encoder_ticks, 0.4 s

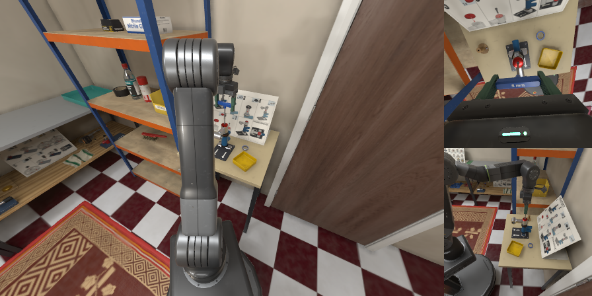R joints 15 33 55 0 92 31, 582 -216 283, 0 0 -100, -73 -69 0, 79. Torso joints 393. Base. Camera -81 -29 624, 72 -19 -67, -25 -97 0
2223,2420,2671,2047,3097,2405,79,393,0,0,2048

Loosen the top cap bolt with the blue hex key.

2225,2424,2667,2050,3100,1784,69,393,0,0,2048
